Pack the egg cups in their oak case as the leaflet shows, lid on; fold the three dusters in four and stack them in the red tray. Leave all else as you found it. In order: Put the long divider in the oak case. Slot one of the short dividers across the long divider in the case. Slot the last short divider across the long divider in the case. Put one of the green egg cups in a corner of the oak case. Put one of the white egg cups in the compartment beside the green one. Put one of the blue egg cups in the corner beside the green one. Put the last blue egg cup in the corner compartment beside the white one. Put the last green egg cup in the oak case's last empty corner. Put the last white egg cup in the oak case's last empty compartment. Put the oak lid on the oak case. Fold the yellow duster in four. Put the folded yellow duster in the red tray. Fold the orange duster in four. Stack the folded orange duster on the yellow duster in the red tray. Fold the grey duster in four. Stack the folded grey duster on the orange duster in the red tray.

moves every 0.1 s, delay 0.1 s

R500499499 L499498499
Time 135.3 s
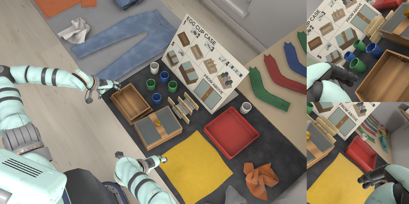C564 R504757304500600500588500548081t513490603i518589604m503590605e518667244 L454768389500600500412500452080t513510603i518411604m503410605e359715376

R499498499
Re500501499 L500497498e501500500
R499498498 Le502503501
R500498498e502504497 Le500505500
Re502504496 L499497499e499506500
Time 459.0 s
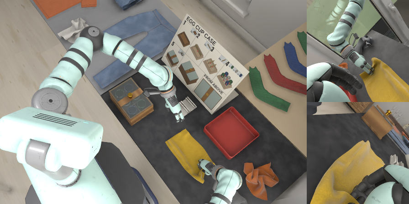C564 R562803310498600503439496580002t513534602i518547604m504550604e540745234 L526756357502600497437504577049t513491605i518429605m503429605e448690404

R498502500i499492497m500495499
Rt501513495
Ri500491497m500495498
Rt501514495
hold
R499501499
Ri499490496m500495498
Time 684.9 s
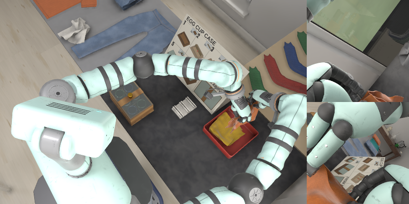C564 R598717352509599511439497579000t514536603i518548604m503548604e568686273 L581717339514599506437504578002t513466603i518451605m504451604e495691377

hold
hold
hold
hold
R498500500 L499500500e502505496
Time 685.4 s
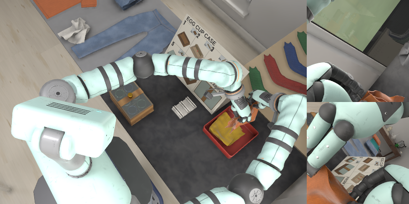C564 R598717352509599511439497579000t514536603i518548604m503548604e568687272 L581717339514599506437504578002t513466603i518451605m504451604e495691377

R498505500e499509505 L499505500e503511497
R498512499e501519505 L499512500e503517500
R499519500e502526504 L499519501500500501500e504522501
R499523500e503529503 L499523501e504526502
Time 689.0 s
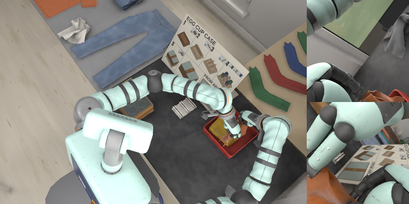C564 R603758350508599510439497579000t514536603i518548604m503548604e583739268 L586758338513599506437504577002t513466603i518451605m504451604e505737385

R514500492 L514500492
R514500492501500499500 L514499492
R513500492 L513500492
R512501491500500500500 L512500491500500500500
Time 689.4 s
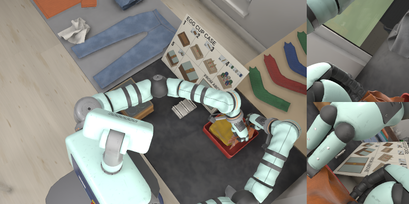C564 R610759347509599512439496579000t514536603i518548604m503548604e583738268 L593758334513599506437504578002t513466603i518451605m504451604e510735378

R512500491 L512500491
R512501490 L512501491
R512501490 L512502490
R512502490 L511502489
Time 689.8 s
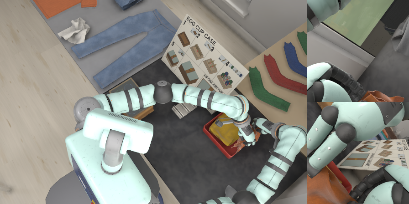C564 R615760343508599511439496579000t514536603i518548604m503548604e583737267 L599760331512599505437503578002t513466603i518451605m504451604e513733372

R511503489 L510502489
R509504489 L510503489
R508505488 L509505489
R508507488 L507507489
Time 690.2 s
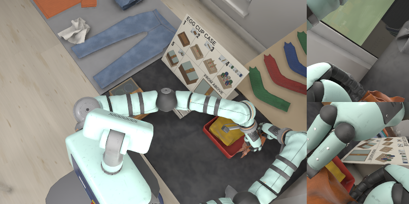C564 R620762338508599512439496579000t514536603i518548604m503548604e584737267 L605762326512599505437504578002t513466603i518451605m504451604e516730362

R506509489 L505509490e504493479
R502511494 L501511494e502496489
R499512499 L498511499500500499500e500502498
R497511502 L496510503e500505502
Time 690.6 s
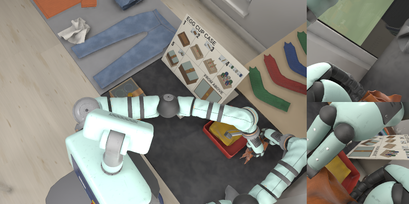C564 R623767335508599511439496579000t514536603i518548604m503548604e584739265 L607767322513599506437504578002t513466603i518451605m504451604e518728355

R496507503 L495508504e499504503
R496503501 Le500502501
L496499500
hold
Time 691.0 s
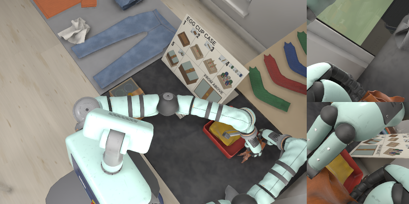C564 R623770335509599511439496579000t514536603i518548604m503548604e583741265 L607770323513599505437504578002t513466603i518451605m504451604e517730357

hold
hold
hold
R498498501
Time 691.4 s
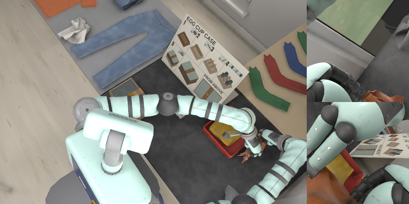C564 R623770335509599511439496579000t514536603i518548604m503548604e583741265 L607770323513599505437504578002t513466603i518451605m504451604e517730357

L496498501
hold
hold
hold
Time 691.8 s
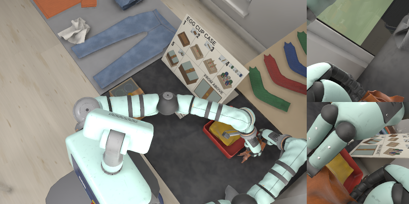C564 R623770336509599511439496579000t514536603i518548604m503548604e583741265 L607770323513599505437504578002t513466603i518451605m504451604e517730358

hold
hold
R496499502 L495500502
R493502505 L492502505
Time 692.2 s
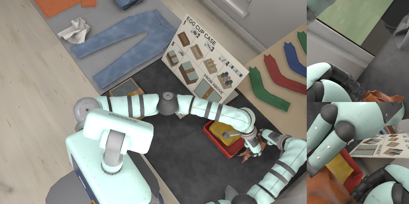C564 R622770336509599511439496579000t514536603i518548604m503548604e583741265 L606770324513599506437504578002t513466603i518451605m504451604e517731359

R490504508 L489505508
R489505510500500499500 L488506511
R489506511 L488506512
R489505511 L488506511
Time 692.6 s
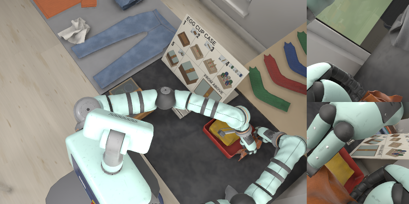C564 R619773339509599511439497579000t514536603i518548604m503548604e583743266 L603773327513599506437504578002t513466603i518451605m504451604e515734366

R490505511 L489506511
R489506512 L489505512
R489506511 L489505512
R490505511 L490506512
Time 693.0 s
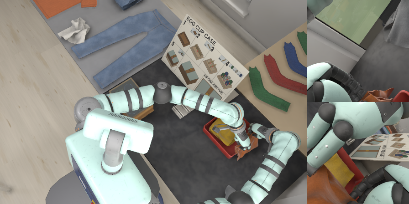C564 R615776344509599511439497579000t514536603i518548604m503548604e582746268 L599776332513599506437504578002t513466603i518451605m504451604e512737373

R490505512 L490506512
R490506512 L489505512
R489506512 L489506512
R489505511 L489506512
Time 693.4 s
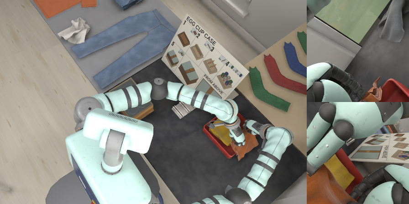C564 R611780350509599511439497579000t514536602i518548604m503548604e580748272 L594780338513599505437504578002t513466603i518451605m504451604e507741381

R490505511 L490505512
R490506512 L490505511
R490506511 L490506511
R489505511 L490506512
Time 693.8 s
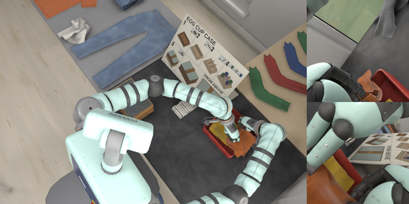C564 R607783355509599511439497579000t514536602i518548604m503549604e578749274 L591783343513599505437504578002t513466603i518451605m504451604e504743385

R491504509 L491504509
R494502505 L494502506e497499505
R497500502 Le500498501
L498498500
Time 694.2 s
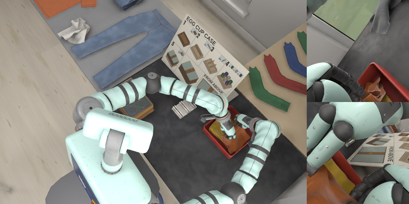C564 R605785359509599511439497579000t514536602i518548604m503549604e577751277 L588785346513599505437504578002t513466603i518451605m504451604e501744389

hold
R498498499
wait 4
R499498499 L500498499
hold
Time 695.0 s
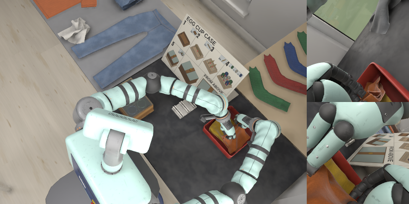C564 R605785359509599511439497579000t514536602i518548604m503549604e577751277 L588785346513599505437504578002t513466603i518451605m504451604e501744389

R499498499
hold
hold
R497499501 L498500502
R496500504 L496501504
